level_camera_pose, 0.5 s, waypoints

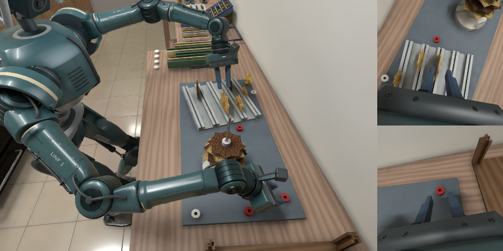R 226 570 259, 71 69 11, 16 0 -99, 35. L 120 492 668, 11 89 -44, -97 0 -24, 25. Base. Camera 635, -3 73 68, 100 4 0
R557642315571569511516500401035 L530623417511589456403500476025 B500500500

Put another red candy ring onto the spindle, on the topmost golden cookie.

R566651316571569511516500401035 L530633418511589456403500476025
